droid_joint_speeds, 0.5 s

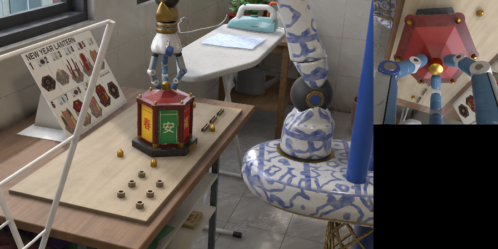R joints -7 12 -17 101 5 68 3, 470 -53 209, -1 1 -100, 97 -24 -1, 32, tips 0 -24 147, 20 11 147, -22 13 146. Torso joints 465. Base. Camera 187 1442 671, 14 -92 -36, -99 -16 3

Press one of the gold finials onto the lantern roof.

[-0.07, -0.08, 0.06, -0.21, -0.04, 0.28, 0.01, 0.79, 0.000, 0.012, 0.000, -0.008, -0.005, 0.000, 0.014, -0.006, 0.000, 0.000, 0.000, 0.000, 0.000]
